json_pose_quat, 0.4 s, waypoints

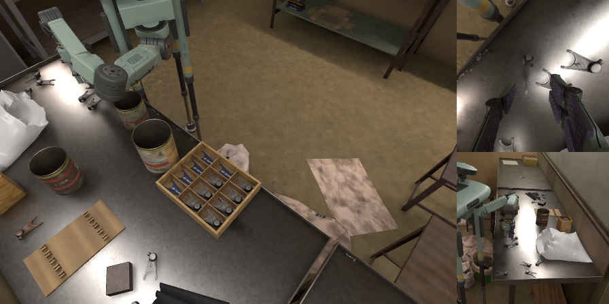R 190 -330 87, 1 0 -100, 96 -27 1, 50. Base. Camera 1289 -86 840, -53 20 -82, 37 93 -1
{"arm": {"position": [0.190, -0.330, 0.087], "rotation": [0.002, 0.797, 0.604, 0.003], "gripper": 0.050}, "base": [0.000, 0.000, 0.000]}

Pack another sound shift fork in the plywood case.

{"arm": {"position": [0.178, -0.332, 0.082], "rotation": [0.001, 0.818, 0.575, 0.001]}}
